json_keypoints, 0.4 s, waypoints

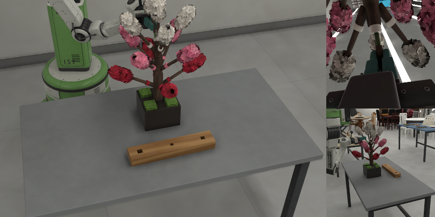R 572 483 1129, 93 37 8, -36 93 -7, 12. Base. Camera 2161 498 2005, -77 1 -63, 1 100 1
{"arm": {"points": [460.9, 439.5, 1119.4, 577.9, 468.7, 1129.9, 566.4, 498.2, 1127.8]}, "base": [0.0, 0.0, 0.000]}

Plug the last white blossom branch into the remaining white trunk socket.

{"arm": {"points": [472.0, 441.8, 1101.3, 588.0, 473.9, 1110.6, 578.2, 498.7, 1108.8]}, "base": [0.0, 0.4, 0.000]}
